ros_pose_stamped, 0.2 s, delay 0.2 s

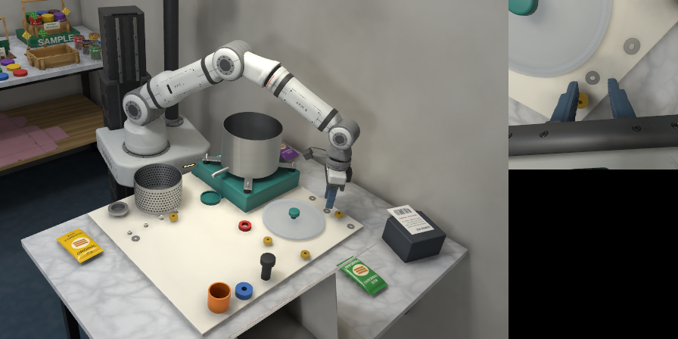R 636 356 55, -1 -1 -100, -83 56 0, 37. Base. Camera 1457 -464 872, -70 46 -55, 50 86 9
pose: {position: {x: 0.6364, y: 0.3558, z: 0.0546}, orientation: {x: 0.471, y: -0.882, z: 0.001, w: 0.006}}
gripper: {position: 0.0366}
base: {forward: 0.0000, left: 0.0000, turn_left: 0.000}

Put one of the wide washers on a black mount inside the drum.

pose: {position: {x: 0.6369, y: 0.3569, z: 0.0535}, orientation: {x: 0.475, y: -0.880, z: 0.001, w: 0.004}}
